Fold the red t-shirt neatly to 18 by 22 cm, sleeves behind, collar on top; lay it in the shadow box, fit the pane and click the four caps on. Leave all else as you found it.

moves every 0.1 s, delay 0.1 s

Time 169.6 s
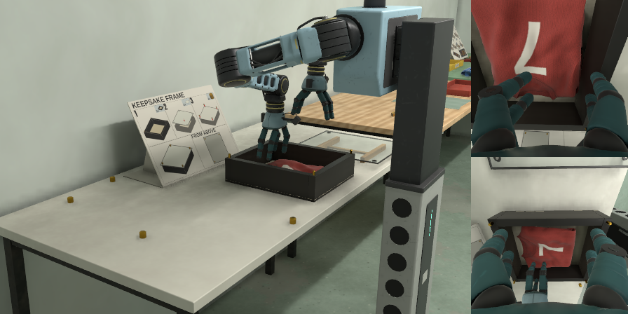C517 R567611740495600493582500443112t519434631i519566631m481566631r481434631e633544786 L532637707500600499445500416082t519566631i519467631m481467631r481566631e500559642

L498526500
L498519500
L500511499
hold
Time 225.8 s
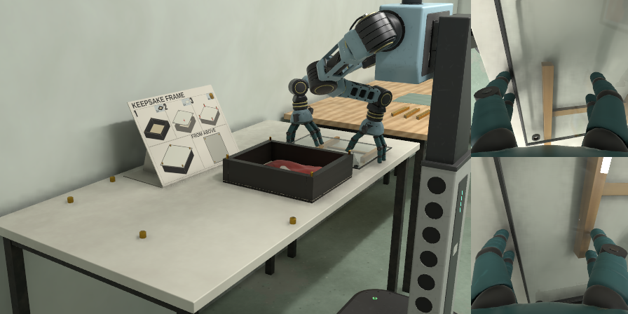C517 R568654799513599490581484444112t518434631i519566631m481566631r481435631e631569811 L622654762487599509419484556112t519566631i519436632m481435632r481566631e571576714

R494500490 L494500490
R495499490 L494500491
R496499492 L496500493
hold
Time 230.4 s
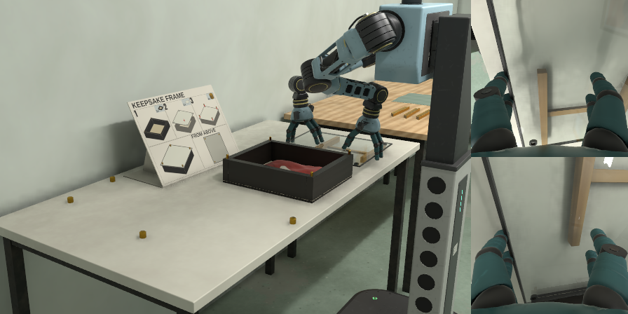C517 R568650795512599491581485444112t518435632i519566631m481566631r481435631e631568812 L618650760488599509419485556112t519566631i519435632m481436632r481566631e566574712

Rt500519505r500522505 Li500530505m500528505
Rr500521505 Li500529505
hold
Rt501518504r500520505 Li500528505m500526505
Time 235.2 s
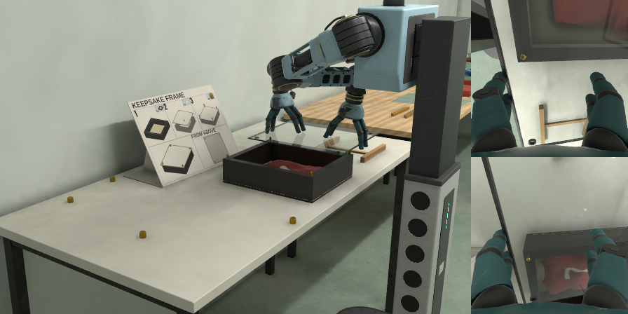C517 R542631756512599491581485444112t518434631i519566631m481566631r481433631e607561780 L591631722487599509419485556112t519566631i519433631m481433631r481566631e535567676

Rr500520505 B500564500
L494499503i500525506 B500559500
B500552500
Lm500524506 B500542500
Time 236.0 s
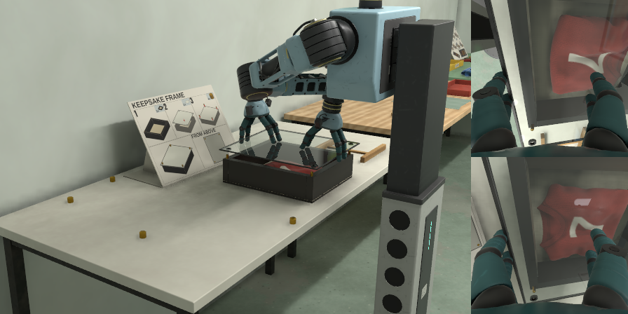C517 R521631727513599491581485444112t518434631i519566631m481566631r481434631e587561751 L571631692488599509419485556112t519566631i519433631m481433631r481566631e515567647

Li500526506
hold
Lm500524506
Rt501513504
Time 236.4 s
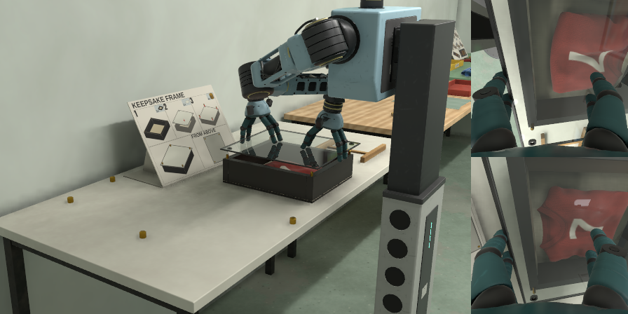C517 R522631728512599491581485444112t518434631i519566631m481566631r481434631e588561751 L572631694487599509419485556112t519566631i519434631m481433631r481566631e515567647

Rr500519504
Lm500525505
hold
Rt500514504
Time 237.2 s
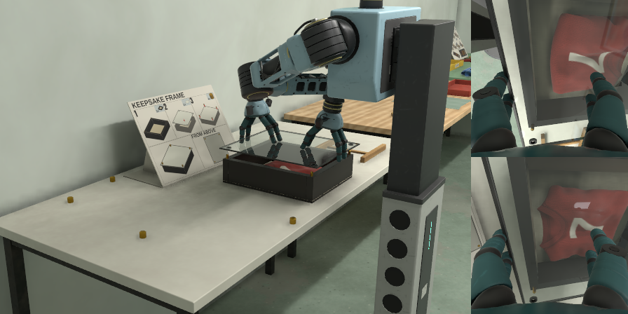C517 R522631728513599491581485444112t519434631i519566631m481566631r481434630e587561751 L572631693488599509419485556112t519566631i519435631m481435631r481566631e515567647

Rr500519506
L493499502i500523505
R505501493t500515505r500520506 L493500501m500521505
R504502492 L492501500
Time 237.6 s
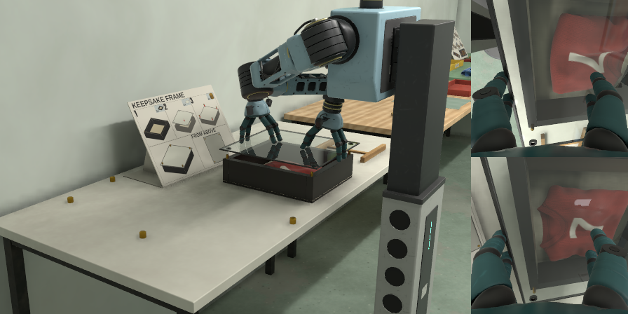C517 R522631728512599491581485444112t518433631i519566631m481566631r481433631e587561751 L572631693488599509419485556112t519566631i519435631m481435631r481566631e515567647

R504503490 L492502499i500522505
R503504490r500521506 L491502499
R503504490 L491503499m500520506
R503505490t500516505 L491503499
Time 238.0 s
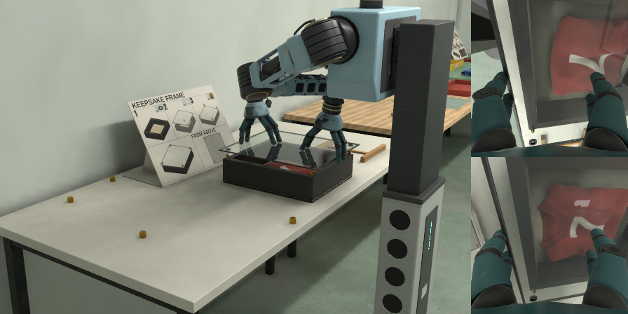C517 R521632727513599491581485444112t518433631i519566631m481566631r481433631e587561751 L571632692488599509419485556112t519566631i519435631m481435631r481566631e514567646

R503505490r500521506 L492504499i500522506
R504505491 L492504500i500522506
R504504492 Li500522506
R505503493 L493502502
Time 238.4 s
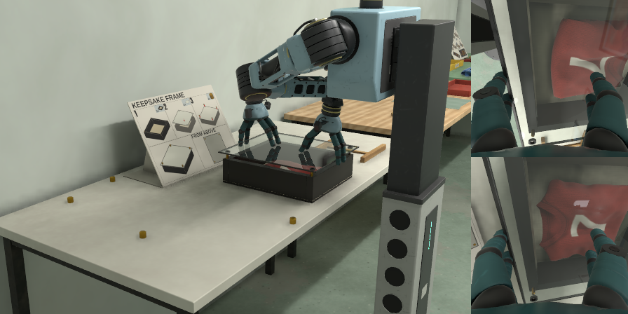C517 R521633726513599491581484444112t518434631i519566631m481566631r481434631e586562750 L570633691488599509419485556112t519566631i519433631m481433631r481566631e514568646

Rr500521505
Rt501515504
R506501494
Li500524506m500523505
Rt500514504r500520505
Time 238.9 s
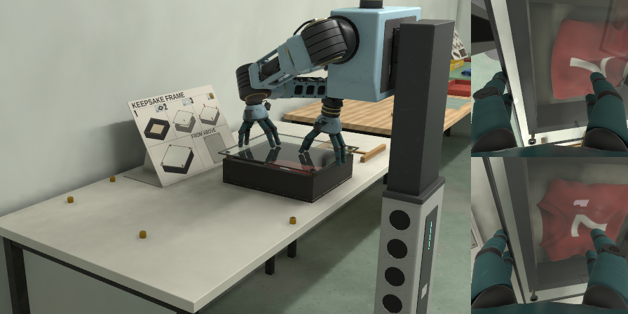C517 R520634725512599491581485444112t519435631i519566631m481566631r481435631e586562750 L570634691488599509419485556112t519566631i519433631m481433631r481566631e514568646

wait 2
L493500503i500525506m500523506
R505501494
R504501495t500513504r500519505 Lm500524506
L493500503
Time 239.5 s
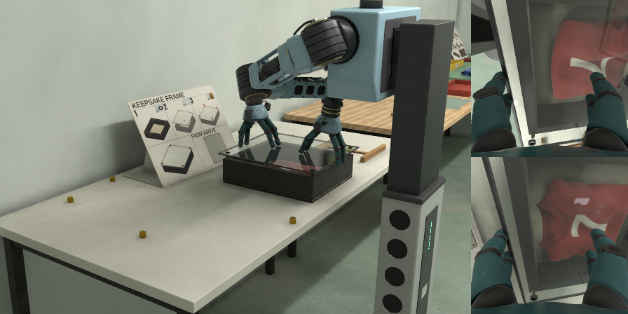C517 R520634725512599491581485444112t519435631i519566631m481566631r481434631e586562749 L570634691488599509419485556112t519566631i519433631m481433631r481566631e514568645

R505501494 L493500503
R505502494t499513504 L493501503
R505503494 L493502503i500525505
R506503494 L493502503
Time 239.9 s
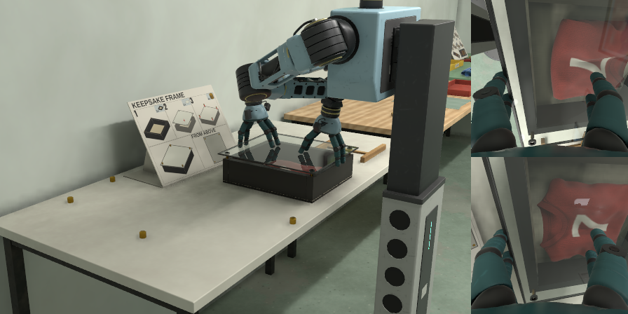C517 R520634726512599491581485444112t518434631i519566631m481566631r481434631e586562749 L570634691488599509419485556112t519566631i519433631m481434631r481566631e514568645

R506503494 L494503503
R506504494
R506504494 L494502503
R506504494t500513504 L493502503
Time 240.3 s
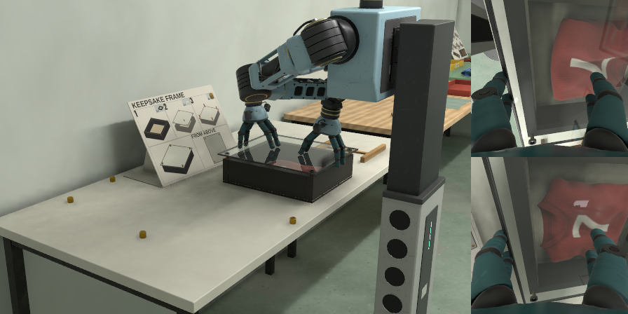C517 R520635726512599491581485444112t518434631i519566631m481566631r481434631e586563749 L570635691488599509419485556112t519566631i519434631m481434631r481566631e514568645

R506504494 L493503502
R505504494 L493503502i500524506
hold
R505502493t501513504 L494501503
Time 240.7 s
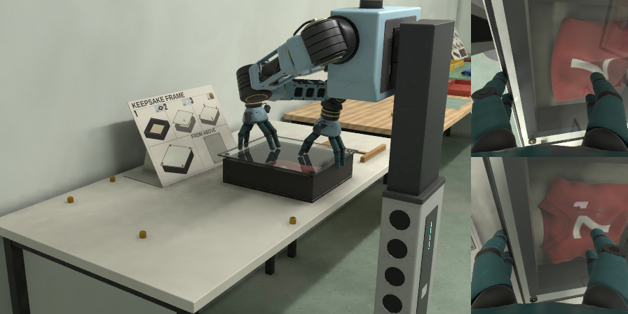C517 R520636726512599491581484444112t518434631i519566631m481566631r481434631e585563749 L570636691488599509419485556112t519566631i519434631m481434631r481566631e514569645

hold
hold
R506501494
hold
Rr500519505 L493499503
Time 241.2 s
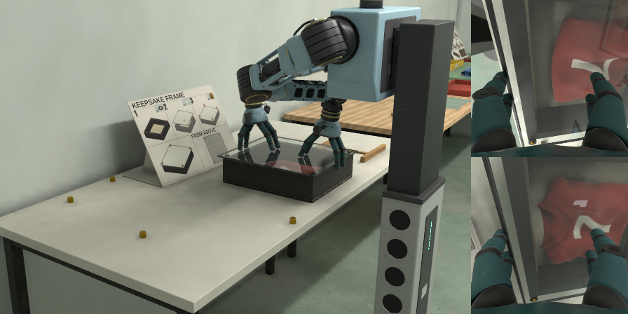C517 R520636726512599491581485444112t519434631i519566631m481566631r481434631e585563749 L570637691488599509419485556112t519566631i519434631m481434631r481566631e514569645

Rt500513504
R505502494 L493500503
L493501503
R506503494 L493502503
R506504494t499513504 L494502503
R506504494 L494502503
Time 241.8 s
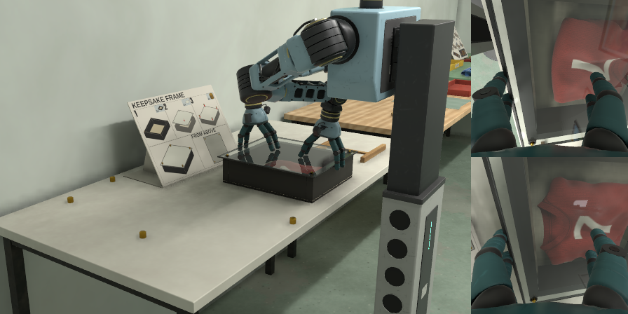C517 R520637726512599491581485444112t519434631i519566631m481566631r481434631e585564748 L570637691488599509419485556112t519566631i519434631m481434631r481566631e514569645

R506504494 L494502503
R505503494r500520505 L493502503
R505503494 L493502503
hold
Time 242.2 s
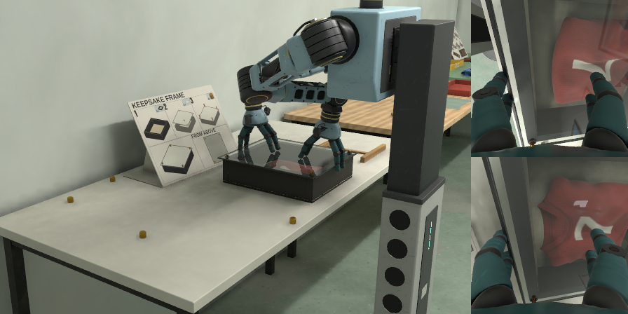C517 R520638726512599491581485444112t518434631i519566631m481566631r481434631e585564748 L570638691488599509419485556112t519566631i519434631m481434631r481566631e515569645

R506502494 L493501503i500523506
hold
Rt500513504
hold
Rt501514504
hold
Li500524506
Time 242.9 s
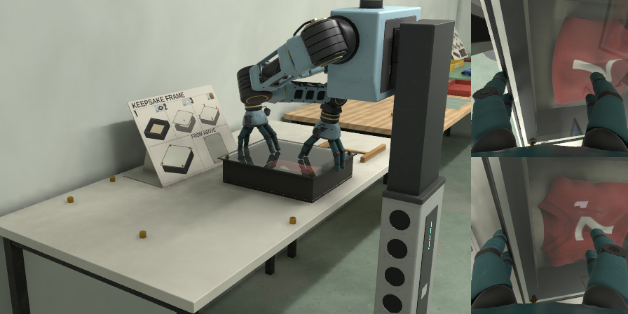C517 R520638726512599491581485444112t519434631i519566631m481566631r481434631e585564748 L570638691488599508419485556112t519566631i519434631m481434631r481566631e515569645

L494500503
R504500495t500514504 L495500502
R503500496 L496500501m500523506
R502500497 L498500500
R500500498r500520505 L499500499
R499499499 L500500498
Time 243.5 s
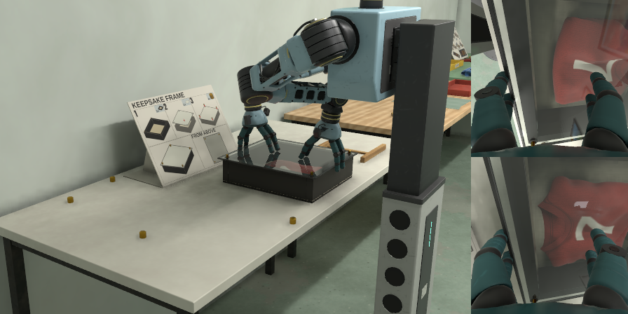C517 R520638726513599491581484444112t519436632i519566631m481566631r481436632e585564748 L571638691488599508419485556112t519566631i519437632m481437632r481566631e515570645

R497499500 L501500498i500520505m500519505
R496499501t499509503r500516504 L502500497i500517504m500517504
R495499502t499506502r500513503 L504500496i500514503m500514503
R495499502t500503501r500510503 L505500495i500511502m500510502
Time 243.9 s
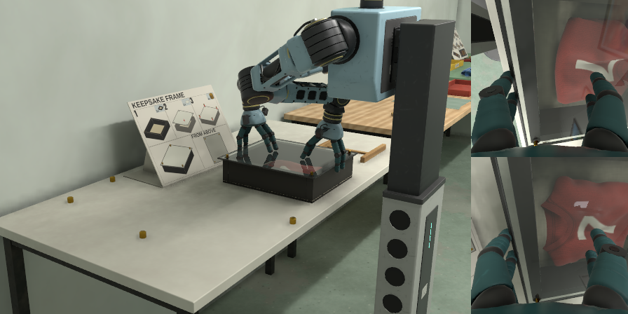C517 R518638727513599490581484444107t518442634i519566631m481566631r481443634e583564747 L572638690487599509419485556106t519566631i519444635m481444635r481566631e515570645

R494499503t500501500r500506502 L506500495i500507501m500507501
R494499503t500498499r500502501 L505500495i500503500m500502500
R494500503t500492498r500499500 L505500495i500498500m500498499
Rt500491497r500491497 Li500492498m500491498
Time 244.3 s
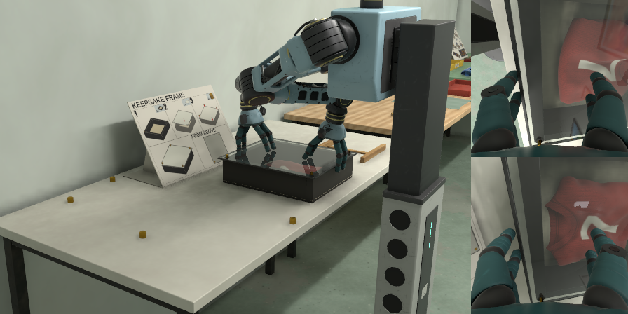C517 R516638728513599490581484444109t518441633i519566631m481566631r481447635e582564746 L573638689487599509418484556101t519566631i519449635m481448635r481566631e516570646

Rr500488496 Li500487497m500487497
R500499499r500489496 Li500488496m500489497
Lm500492497
Lm500496498
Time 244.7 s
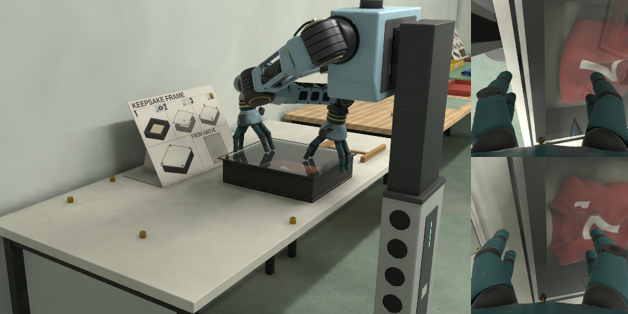C517 R516638728513599491581484444112t518434631i519566631m481566631r481435631e581564745 L574638688487599509419484556112t519566631i519436632m481436632r481566631e517571646

Li500498499
R501498499 L500498499
R501493499e499493500 L500494499e499493500
R501485499e499484500 L500485499e500485500
R500475499e499476500 L501476499e499476500
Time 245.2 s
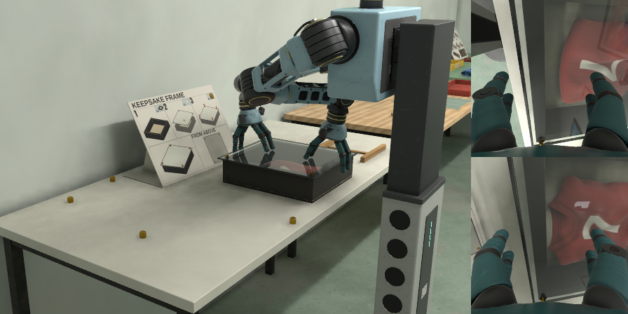C517 R516637728513599491581484444112t518434631i519566631m481566631r481434631e581562746 L574637688487599509419484556112t519566631i519434631m481434631r481566631e516569646

R501468498e499471500 L501468499e499471501
R501465498e499470500 L501466499e499469501
R501467499e499470500 L501467499e499470500
R500470499e499471499 L501470499e499471500
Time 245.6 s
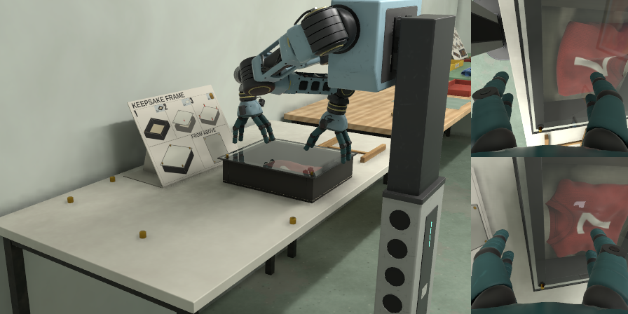C517 R516628728513599491581484444112t518434631i519566631m481566631r481434631e582553746 L574628688487599509419484556112t519566631i519434631m481434631r481566631e516560646

R500472499e498472499 L500472499e499472499
R500476499e498474497 L500477498e500474499
R500484499e498480497 L500484498e501480499
Re498489497
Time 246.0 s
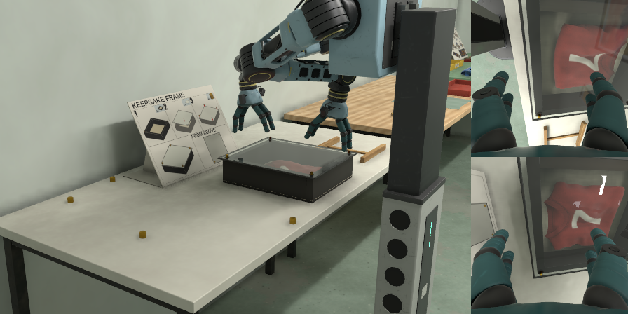C517 R516620728513599491581484444112t518434631i519566631m481566631r481434631e581546746 L574620689487599509419484556112t519566631i519434631m481434631r481566631e516553646

hold
R501498499
hold
hold
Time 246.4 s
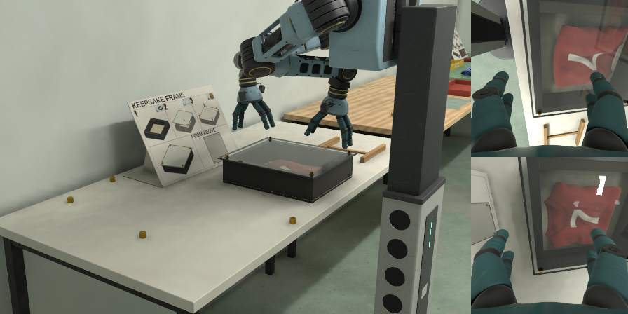C517 R516619728513599491581484444112t518434631i519566631m481566631r481434631e581543745 L574618688487599509419484556112t519566631i519434631m481434631r481566631e517550646

hold
L493500487500498498500t500491500i500510500m500510500r500490500
L486501476501496496500t500488500i500512500m500512500r500488500
L479502466501495494500i500511500m500511500r500489500
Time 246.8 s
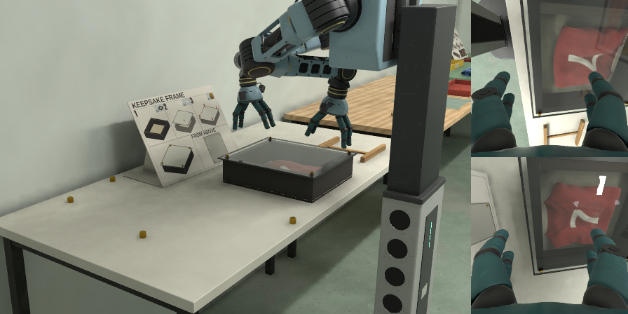C517 R516618729513599490581484444112t518434631i519566631m481566631r481434631e581543746 L572618686488599509417485554100t519558632i519442632m481441632r481559632e514551643

L477503461501494493500t500490499i500511499m500511499r500489499
L476503460500494493500t500490500i500511500m500511500r500489500
L476503460500494493500t500489500i500511500m500511500r500489500
L477503461500494493500t500489500i500512500m500512500r500488500
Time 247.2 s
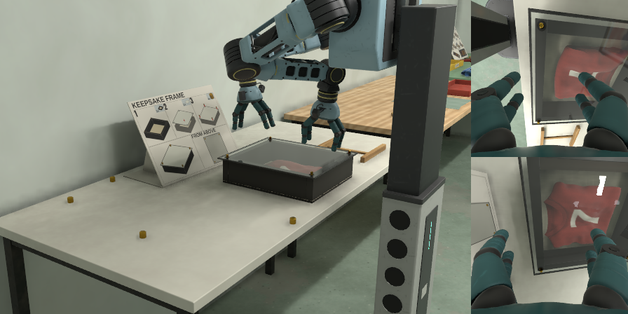C517 R515618728513599491581484444112t518434631i519566631m481566631r481434631e581543746 L565619674495599510413491549075t519545631i519454631m481454631r481546631e503550631

L477503461500494493500t500489500i500512500m500512500r500489500
L478504461500494493500t500489500i500512500m500512500r500489500
L478504460500494494500t500497500i500505500m500505500r500495500
L480507459501494495500t500486497i500522496m500522496r500478496
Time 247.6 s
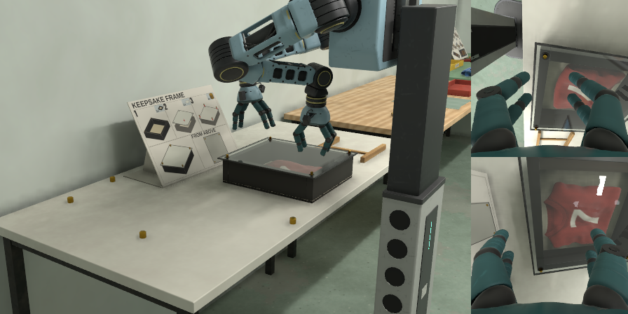C517 R516618728513599491581484444112t518434631i519566631m481566631r481434631e581543746 L558621662502599510410498543050t519533631i519467631m481466631r481535631e495548615

L482509460501493497500t500496499i500506499m500506499r500494499
L484512459502493498500t500484496i500522494m500522494r500478494
L485512459502493499500t500504501i500493501m500493501r500506501
L486513459502493499500
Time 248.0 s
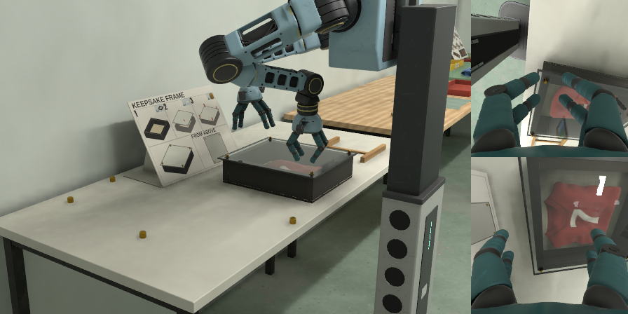C517 R516618728513599491581484444112t518434631i519566631m481566631r481434631e581543746 L552624649505599513407500536024t519522629i519482628m481482628r481519628e492546598

L486512459502493499500e504492444
L486513459502493499500e511493437
L486513460502494500500e517494434
L486517462502495500500e518492442
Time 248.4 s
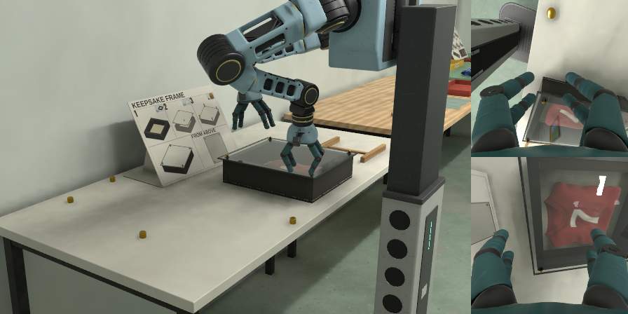C517 R515618728513599491581484444112t518434631i519566631m481566631r481434631e581543745 L547628637505599516404500529044t519530631i519470631m481470631r481530631e495544579

L487521465502496500500e518492453
L489528471501497500500e517498466
L492533476e513503480
L493537480
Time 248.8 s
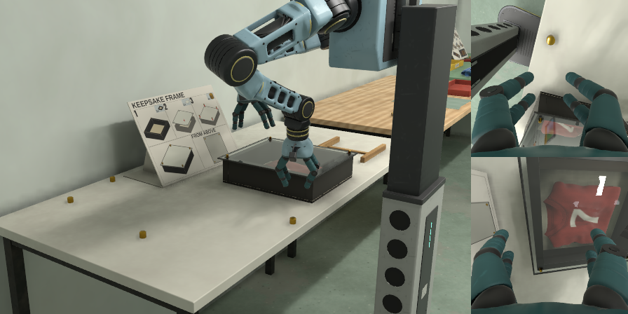C517 R516618728513599491581484444112t518434631i519566631m481566631r481434631e581543745 L543636627505598517403500526044t519530631i519470631m481470631r481530631e500543567

L494537482
L496527487
L499515492
hold
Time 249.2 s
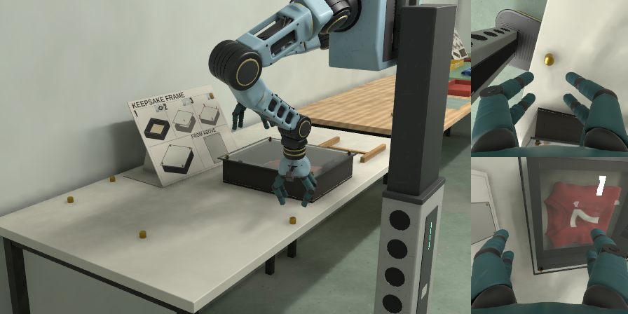C517 R515618728513599491581484444112t518434631i519566631m481566631r481434631e581543745 L542646622505598517403500525044t519530631i519470631m481470631r481530631e502545566

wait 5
L501500501
hold
hold
hold
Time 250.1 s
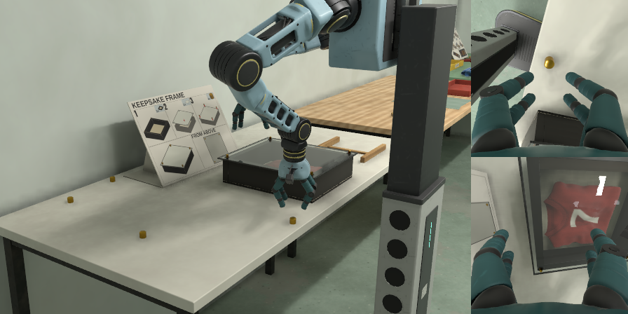C517 R515618728513599491581484444112t518434631i519566631m481566631r481434631e581543745 L542646622504598517403500525044t519530631i519470631m481470631r481530631e502545566

L501506499
L501512498
L501517498
L501519499
L501518500
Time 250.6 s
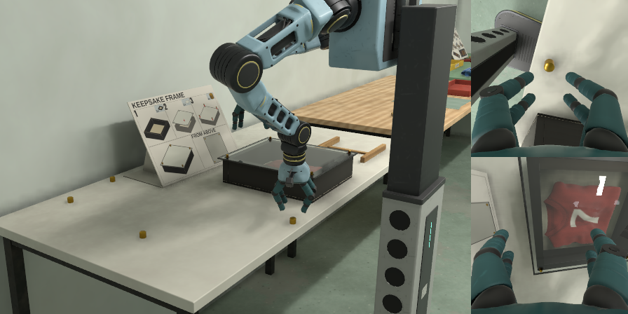C517 R515618728513599491581484444112t518434631i519566631m481566631r481434631e581543745 L542650622504598517403500525044t519530631i519470631m481470631r481530631e502547567

L501516500
L501512500
L501509500
hold
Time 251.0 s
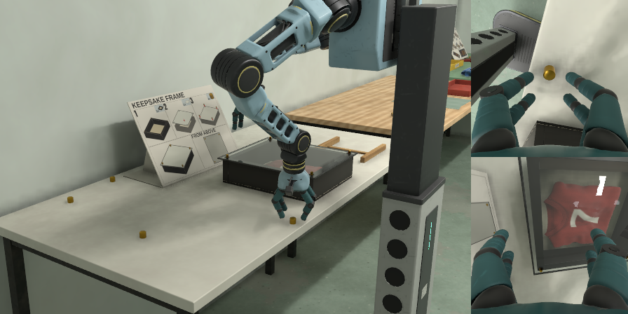C517 R515618728513599491581484444112t518434631i519566631m481566631r481434631e581543745 L541655622505598517403500525044t519530631i519470631m481470631r481530631e503550569

hold
hold
hold
L501500499499500501500t500495500i500505500m500505500r500495500
hold
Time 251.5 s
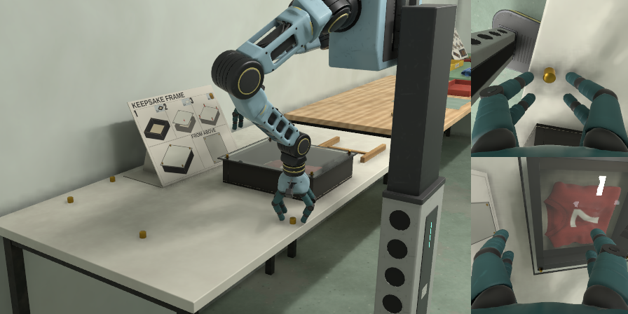C517 R515618728513599491581484444112t518434631i519566631m481566631r481434631e581543745 L542656622504598517403500525042t519529631i519471631m481471631r481529631e503550570

L501500499t500495500
Lt500495500i500504500m500504500r500495500
Lt500495500i500504500m500504500
Lt500495500i500504500m500504500r500496500
